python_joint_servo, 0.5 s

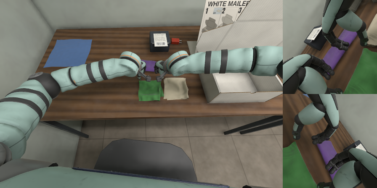R joints 84 43 -93 101 57 -57 87, 519 -40 59, 0 0 -100, 89 45 0, 30, tips 13 18 104, 17 61 105, 4 60 105. L joints 58 36 -60 104 56 -91 88, 509 51 60, -1 1 -100, -97 23 1, 30, tips 13 -18 104, 18 -61 105, 3 -61 105. Torso joints 239. Base. Head 6 54. Camera 131 7 565, 47 6 -88, 10 -100 -1
right.servo_j([1.463, 0.749, -1.619, 1.758, 0.998, -0.987, 1.512])
right.gripper.move(0.030)
right.move_thumb(0.013, 0.018, 0.104)
right.move_index(0.017, 0.061, 0.105)
right.move_middle(0.004, 0.060, 0.105)
left.servo_j([1.005, 0.625, -1.047, 1.820, 0.969, -1.581, 1.541])
left.gripper.move(0.030)
left.move_thumb(0.013, -0.018, 0.104)
left.move_index(0.018, -0.061, 0.105)
left.move_middle(0.003, -0.061, 0.105)
torso.move(0.239)
base.move(0.000, 0.000, 0.000)
head.move(0.098, 0.949)

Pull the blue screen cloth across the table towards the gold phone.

right.servo_j([1.534, 0.815, -1.609, 1.862, 1.081, -0.969, 1.402])
right.gripper.move(0.040)
right.move_thumb(0.013, 0.013, 0.104)
right.move_index(0.017, 0.066, 0.105)
right.move_middle(0.004, 0.066, 0.105)
left.servo_j([0.997, 0.826, -0.965, 1.897, 1.086, -1.458, 1.329])
left.gripper.move(0.081)
left.move_thumb(0.013, 0.010, 0.103)
left.move_index(0.018, -0.088, 0.104)
left.move_middle(0.003, -0.090, 0.105)
